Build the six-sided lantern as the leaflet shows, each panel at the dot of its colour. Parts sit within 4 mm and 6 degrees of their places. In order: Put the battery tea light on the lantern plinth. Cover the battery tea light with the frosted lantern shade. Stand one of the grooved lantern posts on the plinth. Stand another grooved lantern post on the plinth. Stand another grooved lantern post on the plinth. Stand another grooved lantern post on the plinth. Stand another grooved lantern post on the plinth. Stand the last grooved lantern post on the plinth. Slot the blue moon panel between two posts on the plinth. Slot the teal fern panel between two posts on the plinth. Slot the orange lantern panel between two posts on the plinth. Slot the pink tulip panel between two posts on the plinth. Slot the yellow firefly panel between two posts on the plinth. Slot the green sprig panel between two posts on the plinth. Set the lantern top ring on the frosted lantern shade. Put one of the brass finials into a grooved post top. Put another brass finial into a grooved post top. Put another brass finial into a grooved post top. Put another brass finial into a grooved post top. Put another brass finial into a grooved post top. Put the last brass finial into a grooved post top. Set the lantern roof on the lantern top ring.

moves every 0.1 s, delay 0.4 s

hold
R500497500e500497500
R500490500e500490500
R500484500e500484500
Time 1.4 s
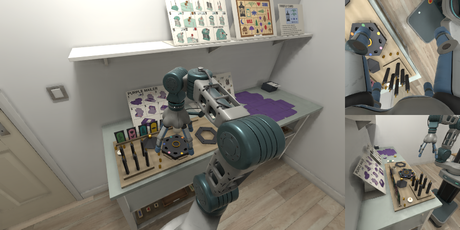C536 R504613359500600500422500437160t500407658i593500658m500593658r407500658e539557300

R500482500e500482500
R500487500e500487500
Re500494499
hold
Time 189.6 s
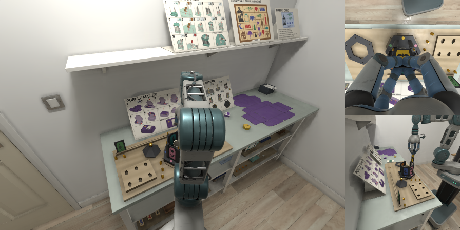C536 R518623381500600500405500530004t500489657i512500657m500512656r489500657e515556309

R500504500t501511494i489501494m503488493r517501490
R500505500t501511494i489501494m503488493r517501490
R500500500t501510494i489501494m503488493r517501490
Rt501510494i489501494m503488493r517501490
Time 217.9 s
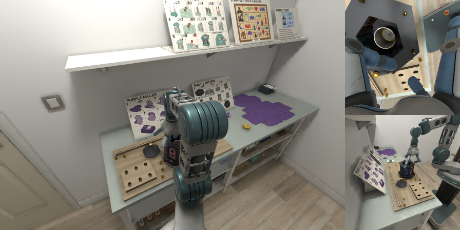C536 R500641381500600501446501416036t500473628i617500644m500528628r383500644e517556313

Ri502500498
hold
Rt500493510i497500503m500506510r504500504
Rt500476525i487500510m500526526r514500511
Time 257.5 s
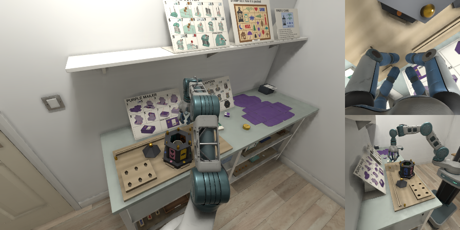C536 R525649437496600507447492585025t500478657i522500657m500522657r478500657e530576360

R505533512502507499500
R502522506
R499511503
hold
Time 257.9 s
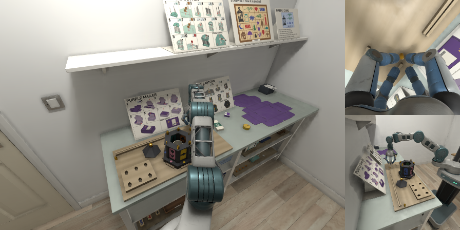C536 R534665449498600508477492597025t500478657i522500657m500522657r478500657e531591373

hold
hold
R500507500
R501514501
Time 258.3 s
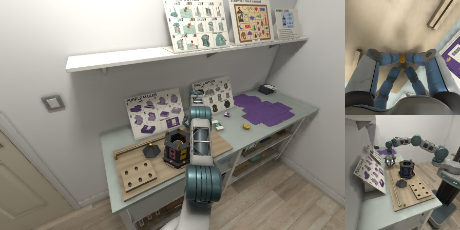C536 R536675453500600509483491598025t500478657i522500657m500522658r478500657e531597376

R501515502
R500512502
hold
R500502500
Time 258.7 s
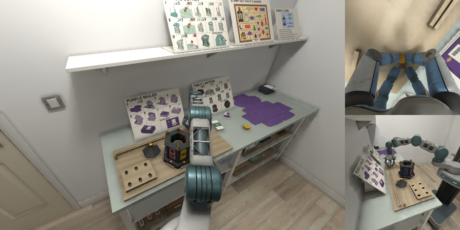C536 R536676453500600509483491598025t500478657i522500657m500522658r478500657e531598376

hold
hold
Rt500504500i496500500m500495500r504500500
hold
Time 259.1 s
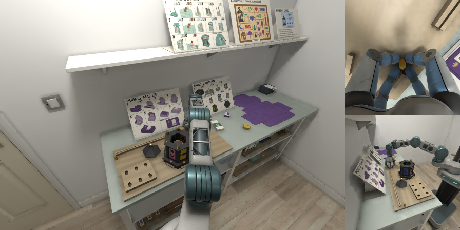C536 R536682454500600509483491598025t500478657i522500657m500522658r478500657e531600377

Rt500504500i496500500m500495500
Rt500504500i496500500m500495500r504500500
Rt500504500i496500500m500495500r504500500
Rt500504500i496500500m500495500r504500500
Rt500500501i495500500m500499499r504500500
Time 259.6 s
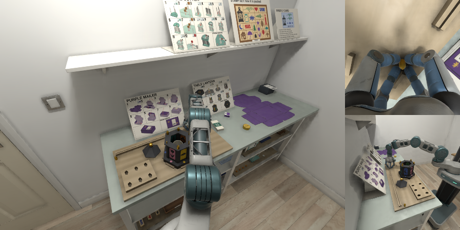C536 R536682454500600509483491598018t500481657i519500657m500518658r481500657e531600377

Rt500501500i499500500m500497499r501500500
Rt500504498i495500497m500493496r505500497
Rt500507496i491500494m500488494r510500494
Rt500508495i488500493m500486493r512500493
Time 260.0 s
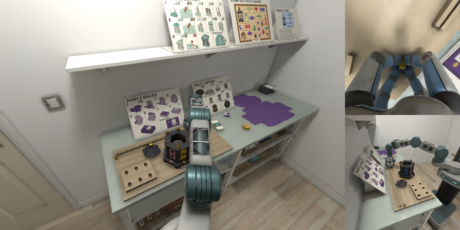C536 R536682454500600509483491598012t500484658i516500658m500515658r484500658e531600377

Ri489500494r511500494
R500496499
R500488499t500507497r510500495
R499477495
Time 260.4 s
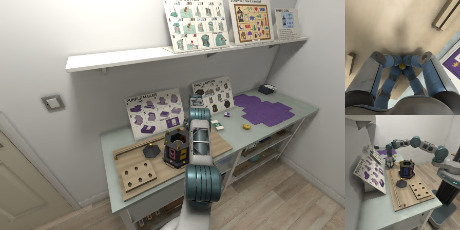C536 R536682454500600509483491598009t500485657i514500657m500514657r485500657e531600377

R498467489e504477487
R497461480e504467480
R495460471
R492462465
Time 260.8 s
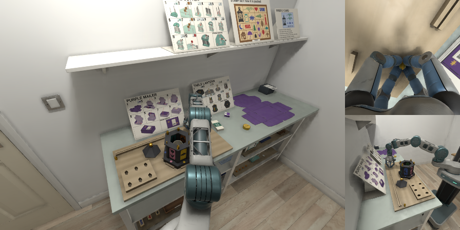C536 R536677453500600509483491598009t500485657i514500657m500514657r486500656e531597376

R492464461
R493467459
R492469457
R492470456
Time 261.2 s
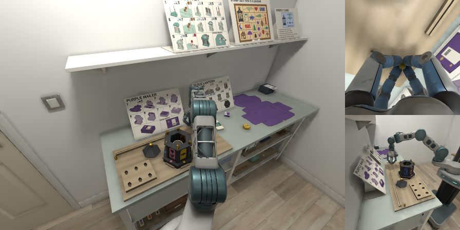C536 R534662444500599510483490598009t500485657i514500657m500514657r486500656e532585368

R492470456
R493471458
R492474460
R492481466
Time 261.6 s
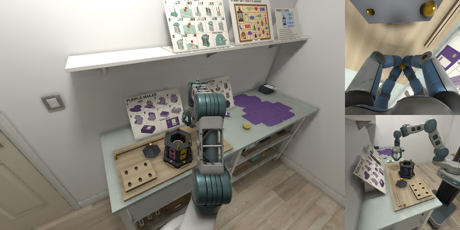C536 R531648426500599510483490598009t500485657i514500657m500514657r486500656e532569351

R494492474
R496503484
R498511493
R499512498
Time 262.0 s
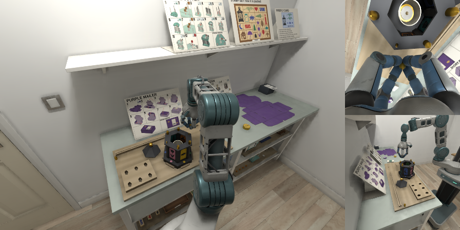C536 R527637409500599511483490598009t500485657i514500657m500514657r486500656e532560333

R500507500499499500500
hold
hold
hold
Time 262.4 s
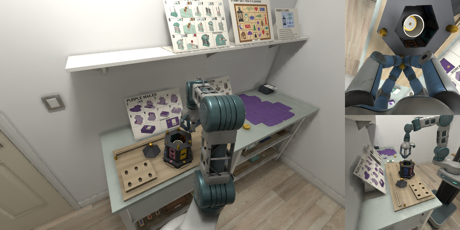C536 R526639403500600510483490598009t500485657i514500657m500514657r486500656e532558327

R499501500
R499503500
R499504500
R500505500
R500505500
R500505499
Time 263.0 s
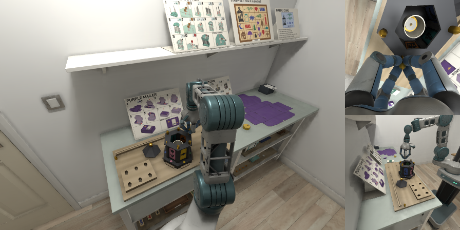C536 R526640403500600509482491598009t500485657i514500657m500514657r486500656e532558328

R500505499
R500505500
R500505501
R500505500
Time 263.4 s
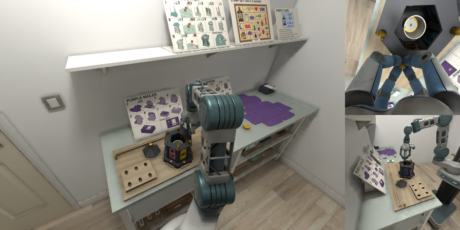C536 R526642403500600509482491598009t500485657i514500657m500514657r486500656e532558328

R500504499e504501501
hold
hold
hold
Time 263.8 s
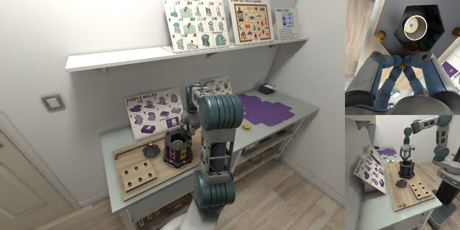C536 R526644403500600509482491598009t500485657i514500657m500514657r486500656e532558329

hold
hold
R500501500t500505498i492499496m500491496r508499497
Rt500502499i497500499m500497499r503500499
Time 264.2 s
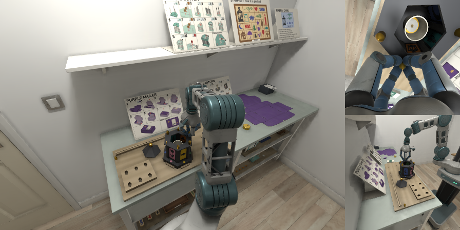C536 R526645403500600509482491598009t500485657i514500657m500514657r486500656e533559329

Rt500499500i501500500m500501500r499500500
R500499500t500497500i503500500m500503500r497500500
R500491499t500494500i505500499m500505499r495500499
R499481499t500493500i506500500m500507499r494500500
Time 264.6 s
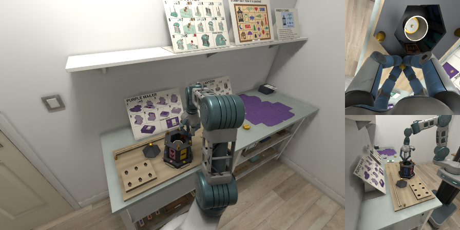C536 R526645403500600509482491598010t500485657i514500657m500514658r485500657e533558329

R494476497t500496500
R486478496t500498501i503500501m500503500
R472485495500499500500
R458492494499497500500
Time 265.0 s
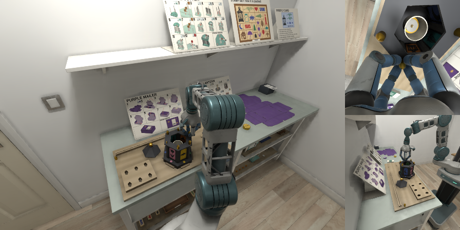C536 R526644403500600509482491598015t500482657i517500657m500517658r483500657e533558328

R449499493499494500500
R446504493499491499500
R445507493498489499500
R445509494498489499500
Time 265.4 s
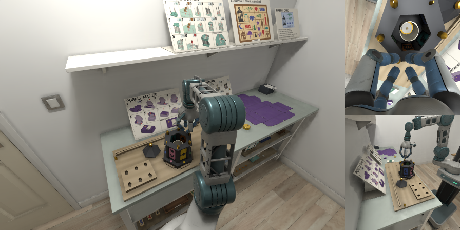C536 R517635401499600509481491598025t500478658i522500657m500522657r478500657e529557325

R445512495498489500500
R446513494499490500500
R446514494499490500500
R446515494499489500500
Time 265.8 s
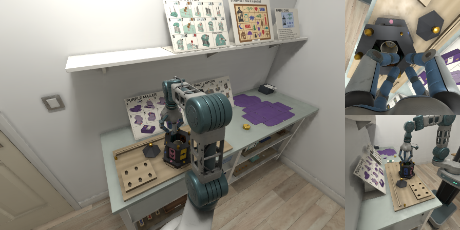C536 R497636399500600507470493595025t500478658i522500657m500522657r478500657e522557328

R447516494499489500500
R448517494499489500500
R448518494498489500500e468513515
R448520494498489500500e466515515
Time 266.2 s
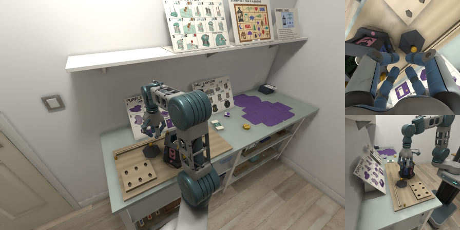C536 R474641396500600505455495589025t500478658i522500657m500522657r478500657e511559333

R449521494499489500500e464515513
R449522492499489501500
R450525492499490501500
R453527493499491501500
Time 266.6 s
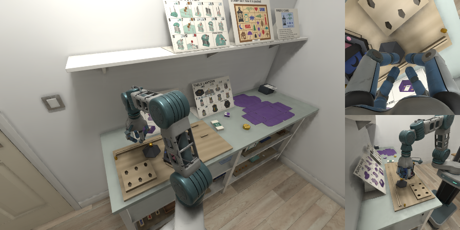C536 R451648394500600502441498581025t500478658i522500657m500522657r478500657e497563340

R458530493500492500500
R466531494500495501500
R480528496500498501500
R493521499
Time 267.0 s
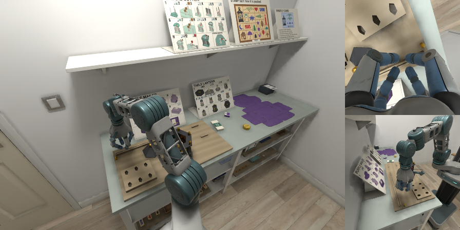C536 R427660391500600500428500570025t500478658i522500657m500522657r478500657e476573346

R499511500
hold
hold
hold
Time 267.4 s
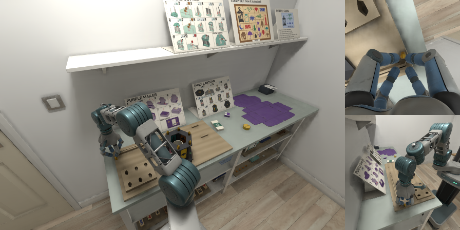C536 R415671389500600499424501565025t500478658i522500657m500522657r478500657e468579348

hold
R501509500500499500500
R502517500
R502520500
R501516500
